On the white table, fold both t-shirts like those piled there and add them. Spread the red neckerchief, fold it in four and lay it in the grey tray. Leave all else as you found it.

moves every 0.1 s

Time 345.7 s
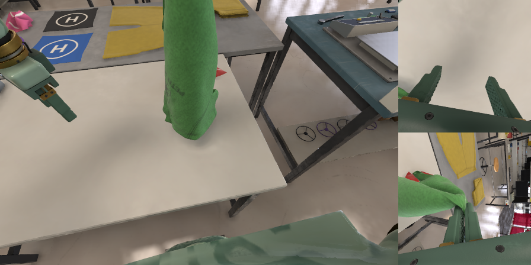C557 R498500337482554582488416553004e571499308 L420575311500600500416500555070e375518254 E488556

R494472503508499502500e489498501
R494473504508500502500e490497500
R494474503508500502500e490496499
R495475503508500501500e490498500
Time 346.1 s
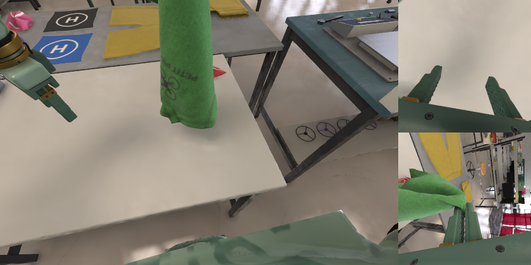C557 R495489339481545587490410544004e566498308 L420575312500600500416500555070e375519255 E488556

R495475502507500502500
R495476502507500502500
R495477502507500502500
R496480502506500501500
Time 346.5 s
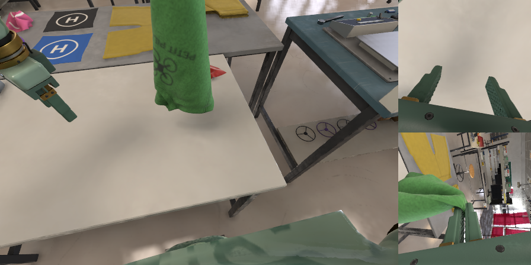C557 R493478341480534592493406533004e562497308 L420575312500600500416500555070e375518255 E488556

R497487501
hold
hold
R501499499501500501500
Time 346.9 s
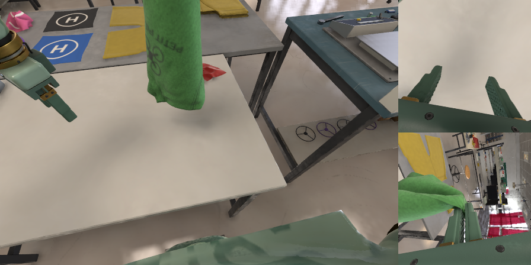C557 R492475341480532593493405531004e561496308 L420575312500600500416500555070e375518254 E488556

hold
hold
hold
hold
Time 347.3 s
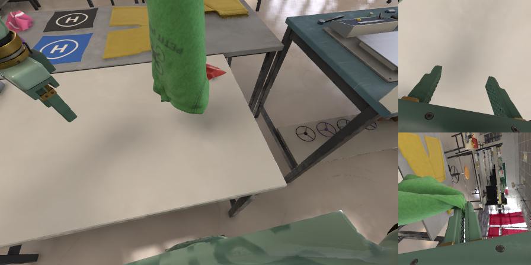C557 R492475341480531593494405530004e561497308 L420575312500600500416500555070e375518254 E488556

B500505500
B500513500
B501521500
B501529501
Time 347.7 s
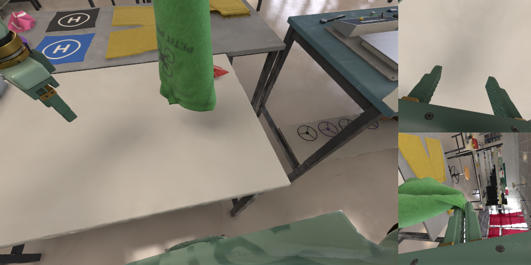C557 R492475341480531593494405530004e560497308 L420575312500600500416500555070e375518254 E488556

B501537501
B502544500
B502550500
B502554501
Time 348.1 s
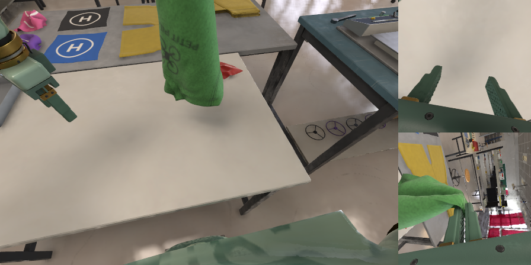C557 R492475341480531593494405530004e561497308 L420575312500600500416500555070e375518254 E488556

B502558501
B502560500
B502560500
B502559501
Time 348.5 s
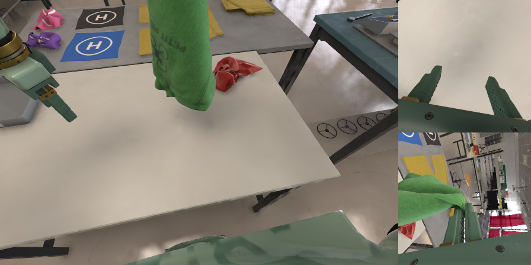C557 R492475341480531593493405530004e561497308 L420575312500600500416500555070e375518254 E488556

B502556501
B502554500
B501549500
B501543501
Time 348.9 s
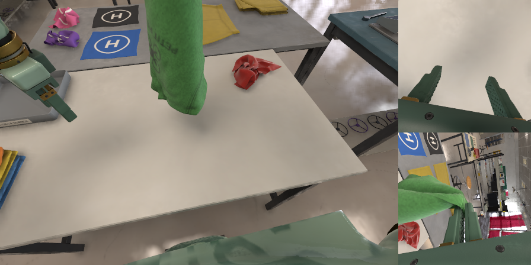C557 R492475341480531593493405530004e561497308 L420575312501600500416500555070e375518254 E488556

B501536501
B501528500
B501519500
B501510500
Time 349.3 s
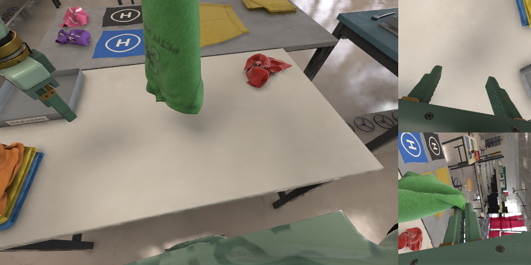C557 R492475341480531593493405530004e561497308 L420575312501600500416500555070e375518254 E488556

hold
hold
hold
hold
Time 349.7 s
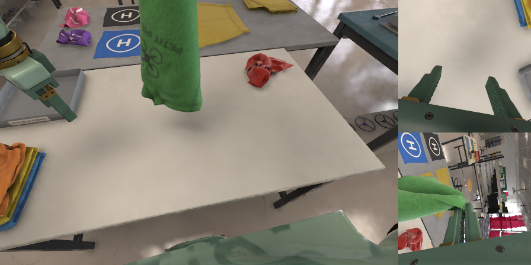C557 R492475341480531593494405530004e561497308 L420575312500600500416500555070e375518254 E488556

hold
hold
hold
hold
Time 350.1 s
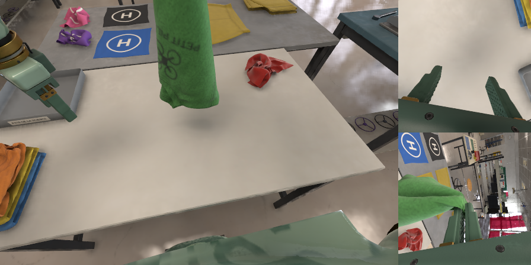C557 R492475341480531593494405530004e561497308 L420575312500600500416500555070e375518254 E488556

E503490
E510465
E518432
E525404
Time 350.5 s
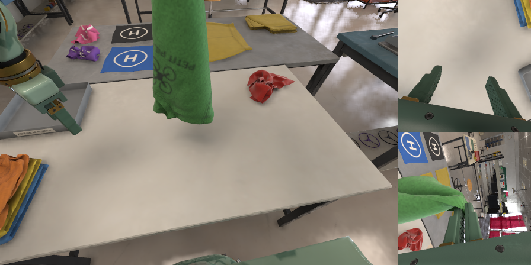C553 R494476340482531593494405531004e562498305 L422577312500600500417500556070e376520256 E489552

E529392
E527400
E519428
hold
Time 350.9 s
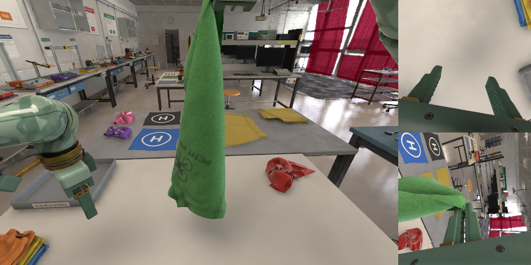C526 R508488336493531595498405531004e571510293 L433588317500600500425500566070e380531267 E496525

hold
hold
hold
hold
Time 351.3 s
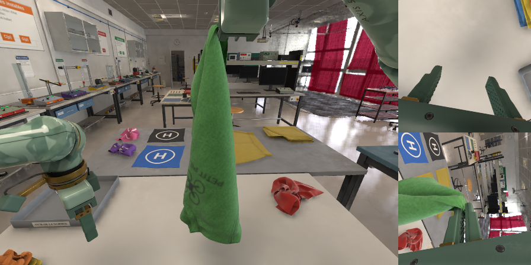C523 R509489336494531595498405531004e572511292 L434590318500600500426500567070e381533268 E497522

hold
hold
hold
hold
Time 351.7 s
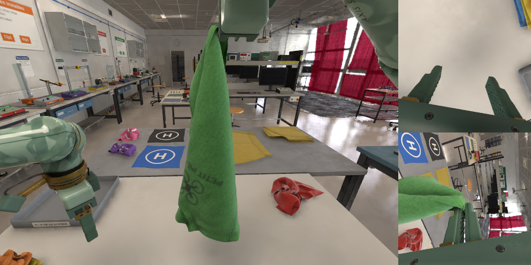C523 R509489336494531595498405531004e572511292 L434590318500600500426500567070e381533268 E497522

hold
hold
hold
hold
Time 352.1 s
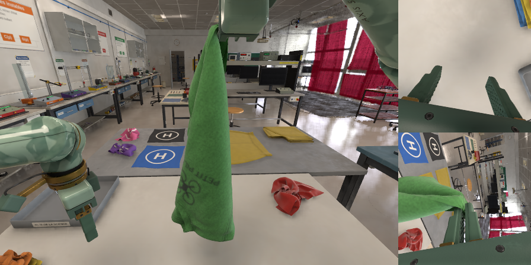C523 R509489336494531595498405531004e572511292 L434590318500600500426500567070e381533268 E497522

hold
hold
hold
hold
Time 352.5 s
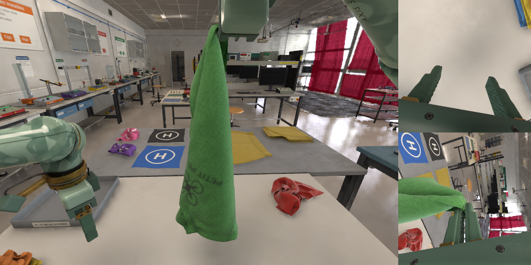C523 R509489336494531595498405531004e572511292 L434590318500600500426500567070e381533268 E497522

hold
hold
hold
hold
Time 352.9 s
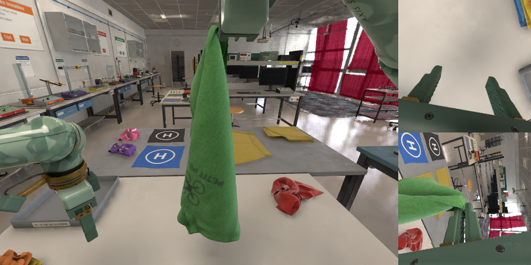C523 R509489336495531595498405531004e572511292 L434590318500600500426500567070e381533268 E497522

hold
hold
hold
hold
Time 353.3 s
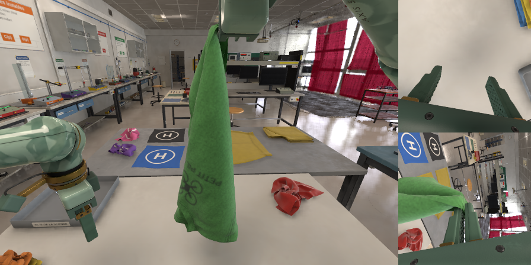C523 R509489336494531595498405531004e572511292 L434590318500600500426500567070e381533268 E497522

hold
hold
hold
hold
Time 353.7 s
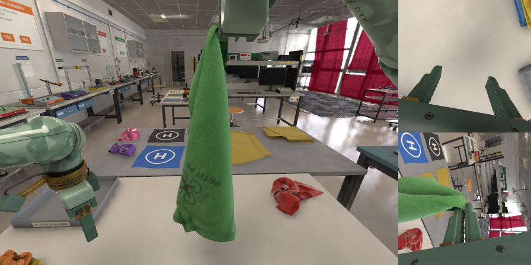C523 R509489336494531595498405531004e572511292 L434590318500600500426500567070e381533268 E497522

hold
hold
hold
hold
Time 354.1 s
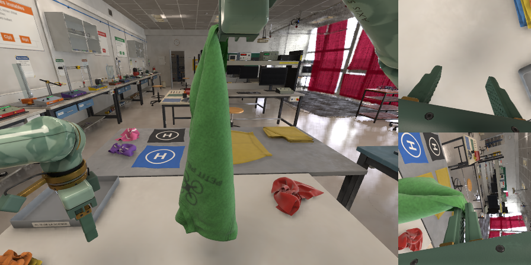C523 R509489336494531595498405531004e572511292 L434590318500600500426500567070e381533268 E497522

hold
hold
hold
L500497502501503497500
L500495505502505494497
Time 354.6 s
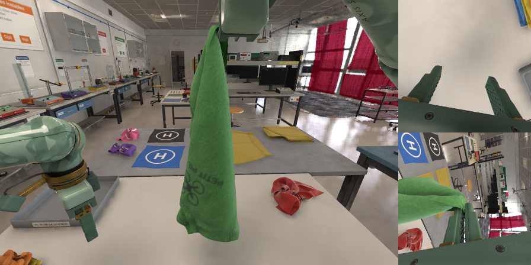C523 R509489336494531595498405531004e572511292 L434589318502600501427501568070e380533268 E497522

L499493506502506492500
L500493506502507492500
L500493507502508491500
L501492507502508491500
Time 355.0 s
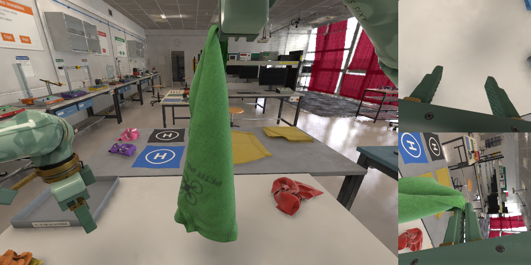C523 R509489336494531595498405531004e572511292 L434587321514599503435507575067e378536266 E497522

L500492507502508490500
L500492508503508490497
L501492508503508490500
L501492508503508490500
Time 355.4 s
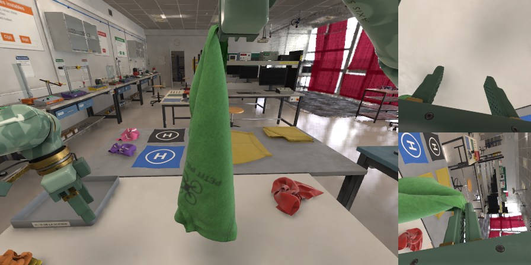C523 R509489336494531595498405531004e572511292 L434583324528596503446513583064e376539265 E497522

L501491508503509489500
L501491508503509489500
L501492508503509489500
L501492508503510488496
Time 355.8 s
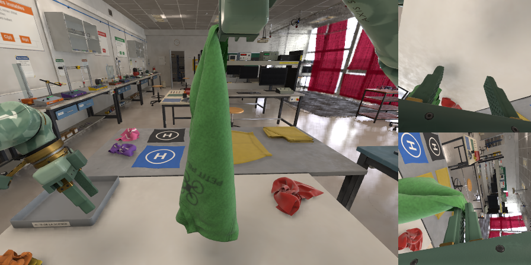C523 R509489336494531595498405531004e572511292 L434580328543590502459517590064e376542264 E497522

L501492508502510488500
L502492508503509488500
L502492508504508488500
L502492508504507487497
